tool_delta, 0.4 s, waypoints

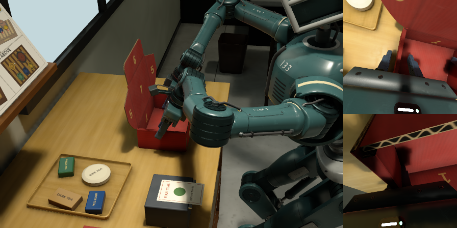R -42 824 1253, -44 90 7, -17 0 -99, 9. L -54 767 1022, -45 89 7, 17 1 98, 43. Base. Camera 1644, -2 57 82, 100 3 0

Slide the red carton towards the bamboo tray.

R503497500500499500497 L513502437500490481516 B500500500
